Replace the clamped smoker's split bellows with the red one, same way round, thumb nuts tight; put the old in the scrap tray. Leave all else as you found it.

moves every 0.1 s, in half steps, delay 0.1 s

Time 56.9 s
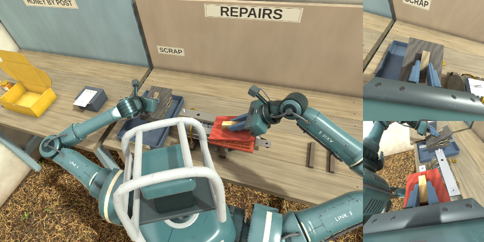C548 R522666385428564527535500594018e608657317 L447689447528561574594500465018e363671379

hold
hold
R495500510 L492506503
R486500523 L482516507
R473500544 L465532515
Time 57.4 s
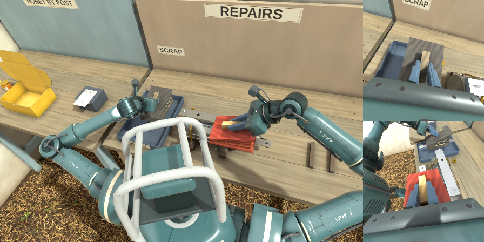C548 R521666386428564527535500594018e607656319 L446690447528561574594500465018e362672377

R465500563 L455542519502500500500
R456500576 L455552519
R454500580500502502500e457482571 L465556515
R454500582e453482568 L477550508
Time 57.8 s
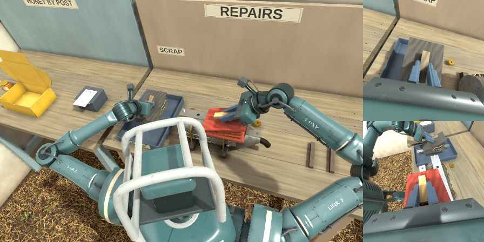C548 R514666398428564527535500594018e602654330 L438698451528560575594500465018e359676372

R456500580 L486542505
R461504569 L496532502
R470506552 L498524500
R482508531 L500516498
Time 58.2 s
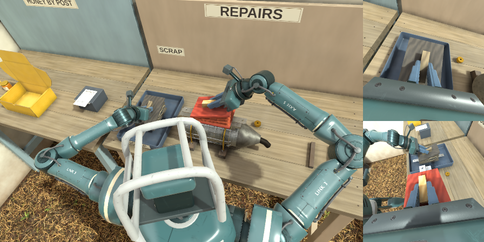C548 R505667415428564527536500593018e592651344 L435708452528560575594500465018e358679369

R491508515 L500508498
R498508504 L502502498
hold
R502502498
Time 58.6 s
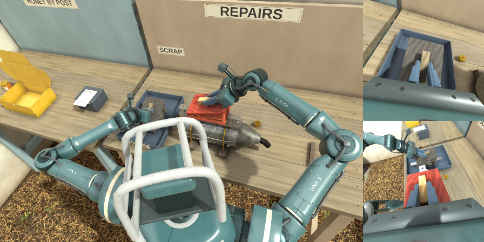C548 R503669419428564528536500593018e590652348 L435711452528561575594500465018e357679369

hold
hold
hold
L500502500
L500504500
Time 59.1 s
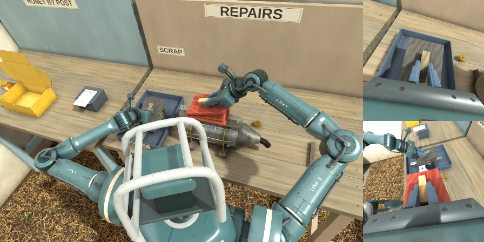C548 R503670419428564528536500593018e590652348 L435711452528561575594500465018e357679369

hold
R500498500
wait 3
R500502500
R500508500
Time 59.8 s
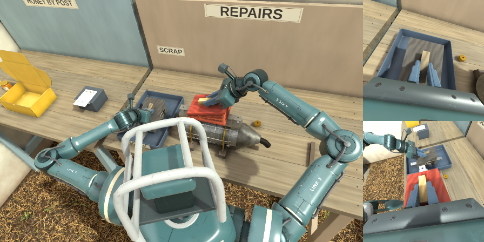C548 R503670419428564528536500593018e590652348 L435711452528561575594500465018e357679369

R500510500
R502510500
R500510500
R500510500
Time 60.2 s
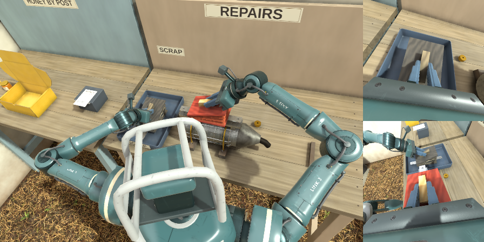C548 R503672419428564528536500593018e590653348 L435711452528560575594500465018e358679369

R500510500
R500510500
R500510500
R500508500
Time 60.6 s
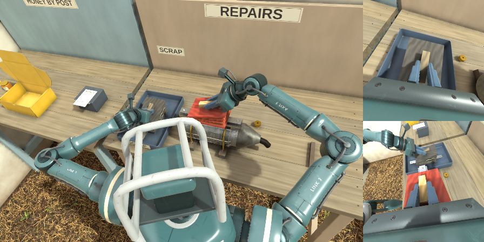C548 R503675419428564528536500593018e591655348 L435711452528561575594500465018e357679369

R502508500
R502508500
R500506500
hold
hold
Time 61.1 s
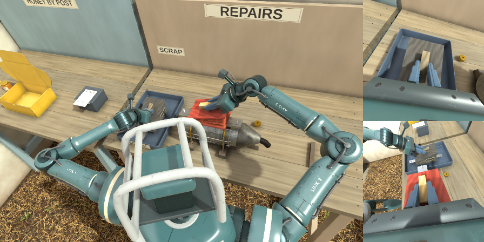C548 R503676419428564528536500593018e591655348 L435711452528561575594500465018e357679369

R500500500500500500500 L500500500
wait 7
R500500500500500500514 L500500500500500500514
hold
hold
hold
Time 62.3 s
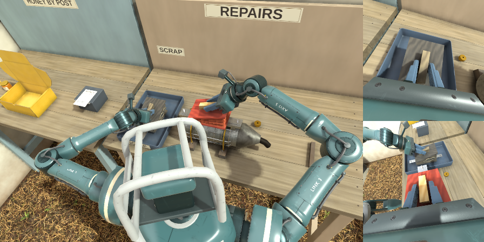C548 R503676419428564528536500593032e591655348 L435711452528561574594500465031e358679369

R500498500500500500513 L500498500500500500513
R500492500 L500494500
R500480500 L500486500
R508458495500498496500 L500474502
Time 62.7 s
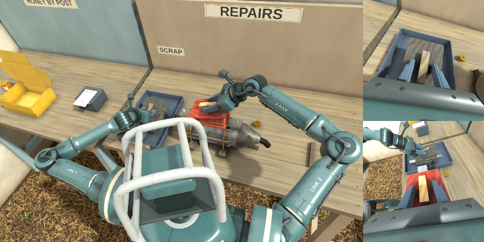C548 R503675419428564528536500593045e591655348 L435711452528561574594500465045e358679369

R524440494501494488505 L504462506496500500500
R554442494504490476500 L515456515486498503500
R582462498506484467500 L532458524476498506505
R607496508503482462500 L552472530469498508500
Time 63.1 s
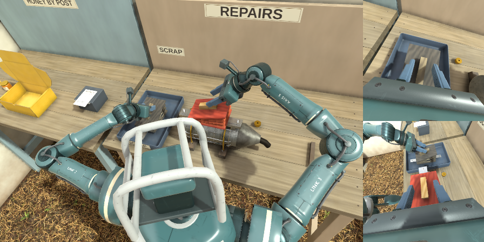C548 R511663418435572525531494595050e589648346 L437702454526566571594499466045e362675377

R618528519503480460500 L571490531461498511500
R614556526501478460500e496502504 L582506528459496513500
R608576528499476460500e493508511 L588516521459496513500e605454590
R597588531499476460500 L587522516459496513500e612464576
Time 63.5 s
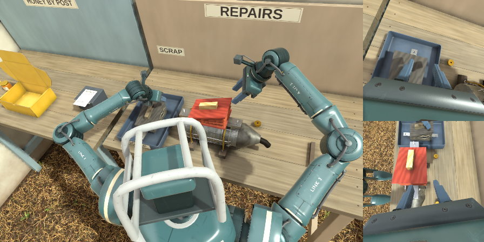C548 R535670421455587517513487598050e588648347 L452701460518585550595498468050e382665397

R587598532497476460500 L589526513459496513500e624472569
R572608531495474462500 L589532507459494513500
R560614528493474462500 L586534502459494513500
R544614525493474462500 L576536494463496511500
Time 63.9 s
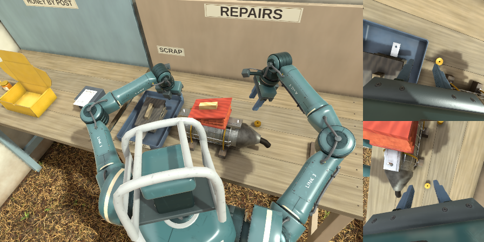C548 R552691427478597508490490599050e585654353 L471707462507597522596499473050e409662409

R530606522493478466500 L563532489469496510500
R515580515494484476500 L541524489479498508500
R507550510497490486500 L525516490486498505500
R502522504499494492500 L510506493
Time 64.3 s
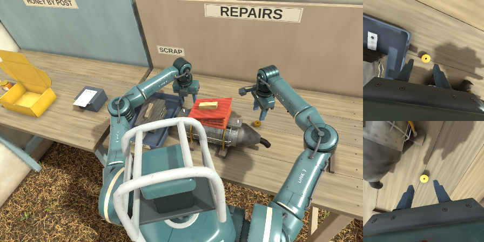C548 R558711431498600501475499597050e581660359 L483713460500600501597500475050e425664412

R500506500500498498500
hold
R500498500
hold
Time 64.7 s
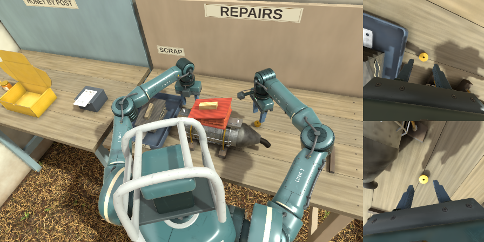C548 R558713431500600500473500596050e581660359 L483713459499600500597501475050e425664412

hold
L500500502
L500502502
L500502502
hold
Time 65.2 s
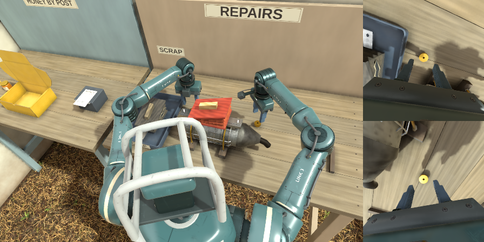C548 R558713431500600500473500596050e581660359 L483714460499600500597501475050e426664412

hold
R500500500500500500496 L500502500500500500496
R500510500 L500510500
R500522502 L500522498
R502540502 L500538498
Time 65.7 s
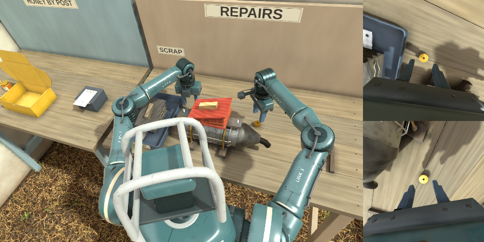C548 R558713431500600501473499596046e581660359 L483714460499600500597501475046e426664412

R500550500500500500494 L500550500500500500494
R500550500 L500550500
R500544500 L500544500
R500532500e500508502 L500530500
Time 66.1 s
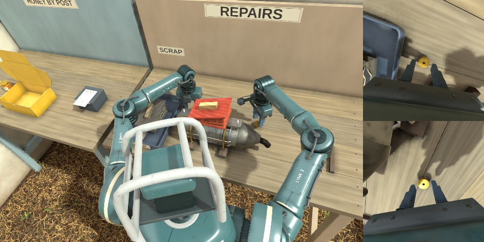C548 R558724431500600500473500596040e582666360 L483725459499600500597501475040e424670413

R500518500 L500518500
R500506500 L500508500
R500502500
hold
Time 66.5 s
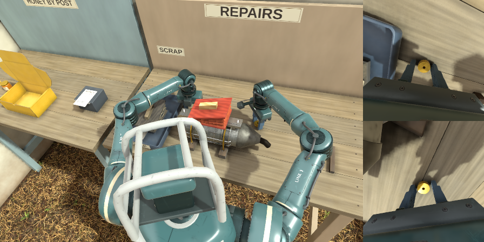C548 R558727431500600500473500596040e582666360 L483728459499600500597501475040e424671413

R500500500500500500482 L500500500500500498482
hold
L500500500500500500500
hold
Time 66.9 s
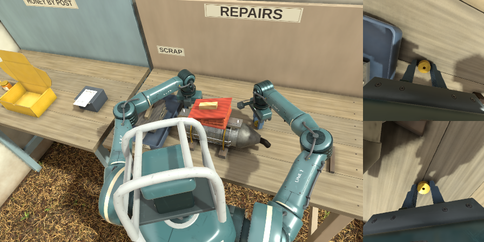C548 R558727431500600500473500596029e582666360 L483728460500600500597500475028e424671413

hold
R500500500500500500492
L500500500500500500492
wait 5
R500502500
hold
hold
R500494500 L500492500
R500486498500498500500 L500480500500496500500
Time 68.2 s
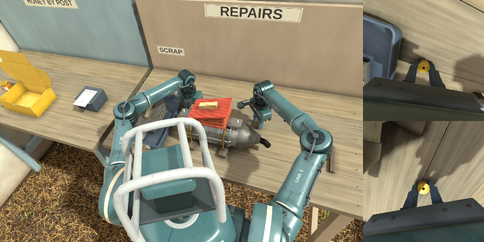C548 R558727431500600500473500596028e582666360 L483728460500600500597500475028e424671413

R500466494500490500500 L500460498500486500500
R501450486500480500500 L500442496500472500500
R496434476500464500500 L499430490500454500500
R492426469500450500500 L499426486498442500500
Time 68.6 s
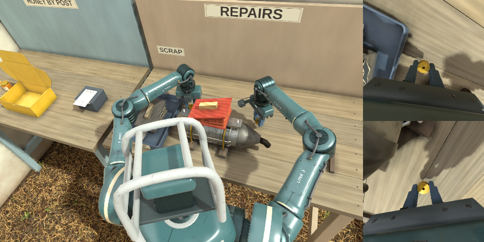C548 R558717429500600500459500591028e583661357 L483717459500600500600500496028e424666412

R485424463500444498500 L496426478498436500500
R479426459500440498500 L496426474498432502500
R471428460500440500500 L493430466498432502500
R467430460500440500500 L493434462500432500500
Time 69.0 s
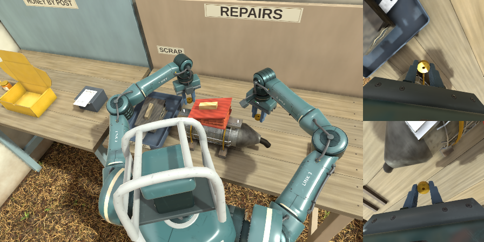C548 R554704422501600501428500570028e585656354 L482703454500600500593500537028e423660411

R463430461500438500500e497466486 L493438456500432500500e477458484
R459432461500438500500e493466488 L492440450498432500500
R455436461498440500500 L492444446498432500500
R449442464498440500500 L490450443498430500500
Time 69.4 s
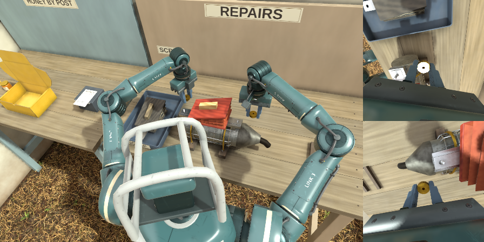C548 R546689413500600501405500531028e585649350 L481690445500600500564500577028e418651408

R446454470500442500500 L489458439498432500500
R444470476500444500500 L489466439498434500500
R453494487500456500500 L492484448498444502500e478470478
R466510497500470500500 L495502462498458502500e482470477
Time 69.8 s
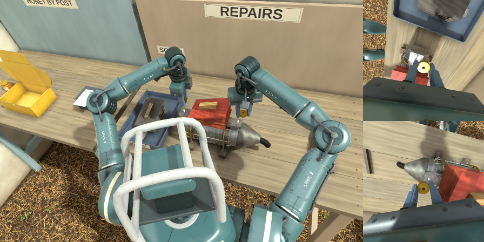C548 R534681408500600500401500487028e581646352 L478682431500600500517500599028e411643402

R484516499500484500500 L498510478498476500500e487484487
R494514500 L499510490
R498508502500498502500 L500506498500498500500
hold
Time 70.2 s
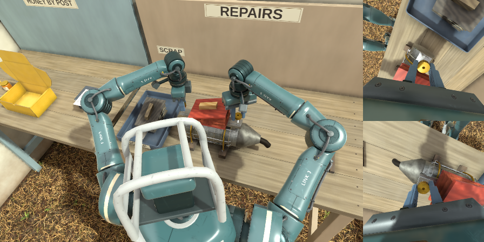C548 R531684408500600500402500480028e580647353 L478684428500600500506500600028e409641401

L500500500
hold
hold
R502504498 L502504500
R502506498 L502508500
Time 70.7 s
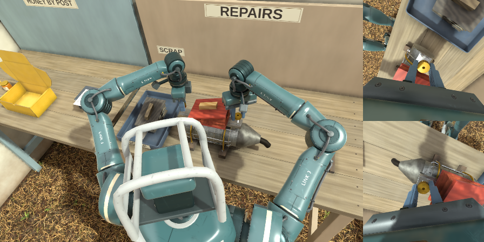C548 R531684408499600500402499479028e580647353 L478684428500600500506500600028e409641401

R502510500 L500512500
R502510500 L500512500
R500510500 L500510500
R500510500 L500510500
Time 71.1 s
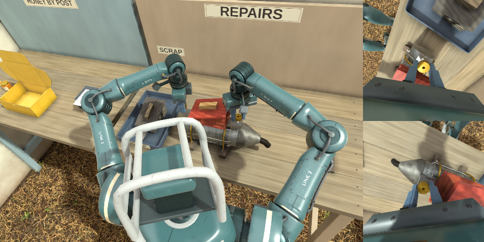C548 R532685408500600500402500479028e581648353 L478686428500600500506500600028e409642401

R500510500 L500510500
R500508500 L500510500
R500506500 L500506500
R500502500500500498500
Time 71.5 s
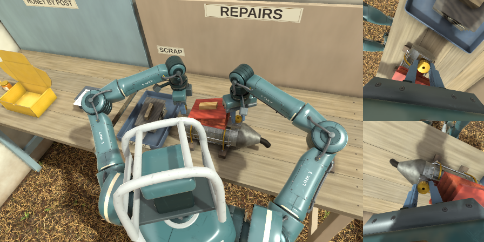C548 R531688408499600500402499479028e582649353 L478689428500600500506500600028e409643402

hold
hold
R502502500 L500502500
R502504500500510500500 L500502500500508500500
R502504500498552500500e498486494 L498502502500550500500
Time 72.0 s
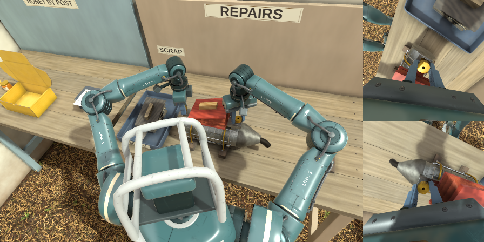C548 R531688408499600500402500482028e582649353 L478689428500600500508500600028e409643402

R502504500498596498500 L498502502500596500500
R502504500498620500500 L498502502502620500500
R502504500498622500500 L498502502502622498500
R500506500498624500500e493476488 L498502502502622498500e499516508
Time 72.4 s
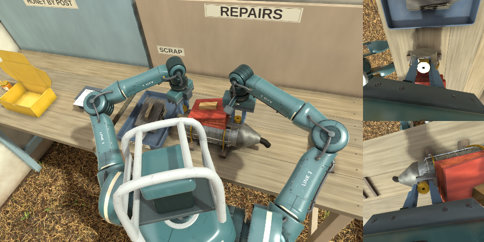C548 R531688408500600501416500555028e581645352 L478689428500600500575501566028e409647404

R500506500498626500500 L498502502502624498500
R500506500496624500500 L500502504502624498500
R500506500496624500500e491476489 L500502504502624498500
R500506500498624500500 L500502504502622498500
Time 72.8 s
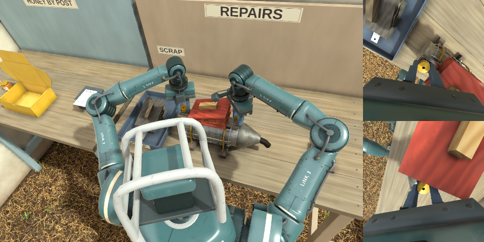C548 R532688408500600501492499600028e579640349 L478689428499600499598501482028e409651406

R500506500498624500500 L500502504502622498500
R500506500496624500500e485472487 L500502504502624496500e498514504
R500506500496622500500 L502502504502622496500e494496496
R500506500498624500500 L502502502502624498500
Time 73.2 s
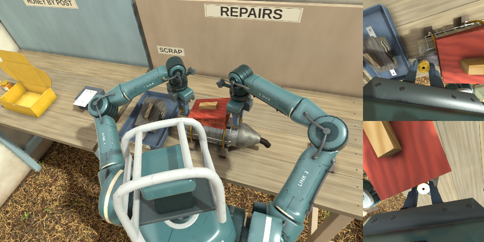C548 R532688408500600501564499577028e577635347 L478689428499600500557500418028e409653407

R500506500498626500500 L502502502502624498500e498506502
R500506498496626500500 L502502502500624498500e498498498
R500506500498624502500 L502502502500624498500e498496498
R500506500498624500500 L502502502502624498500
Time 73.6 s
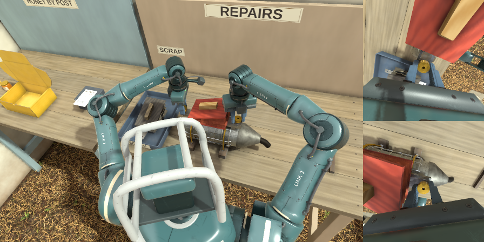C548 R532688408500600500600500498028e573629345 L478689428499600500472500404028e409653407

R500506500498626500500 L502502500502624498500e498502500
R500506498498624500500 L502502500502622498500e496496496
R500506500498624500500 L502502500502622498500
R500506500498626500500e488490497 L502502500500624498500e500508504
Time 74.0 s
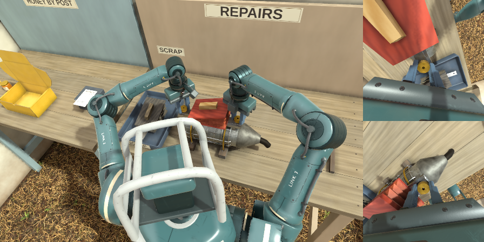C548 R532688408500600501552500414028e566622341 L478689428500600500404500472028e409653407

R500506500498626500500e496498500 L502502500500624498500e498496498
R500506498498624502500e500502502 L500502500502624498500
R500506498498616502510 L500502500502616498510
R500506498496574500508 L500500500500574500508
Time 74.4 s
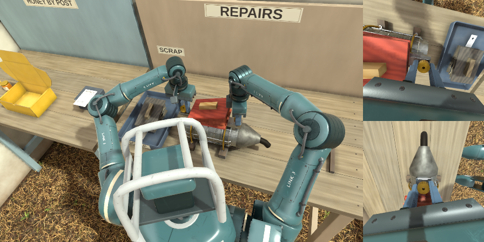C548 R532688408500600501467501406032e565621340 L478689428500600500418500557033e409654407

R498502500498520500500 L500498500500518500500
R498496500500454500500 L500498500500454500500e498488496
R500498500500406502500 L500498500500404500500
R500500500502382502500 L500498500498382500500
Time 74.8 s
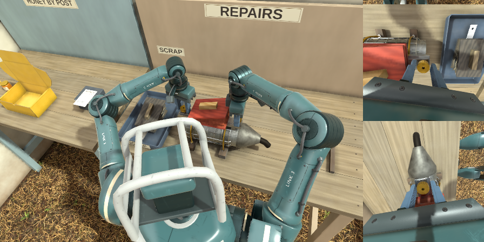C548 R531688407500600500478500402036e565621341 L478689428500600500412500547036e409654407

R502500502502378500500 L500500500498378500500e497484492
R500500500502376500500 L500500500500376500500
R500500500502378500500 L500500498500378500500
R500500500502378500500 L500500500498378500500e499480490
